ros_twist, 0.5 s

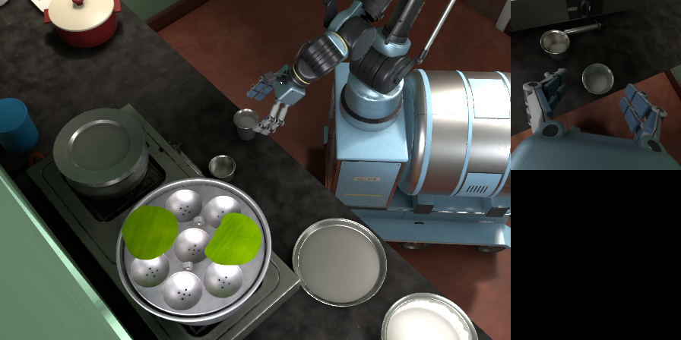R 605 240 97, 62 13 -77, 21 -98 0, 105. Camera 533 1147 1317, 5 -51 -86, -100 -6 -2

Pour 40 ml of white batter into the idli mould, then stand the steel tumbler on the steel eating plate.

twist: {linear: {x: 0.060, y: 0.010, z: -0.091}, angular: {x: 0.00, y: 0.00, z: -0.01}}
gripper: {position: 0.105}
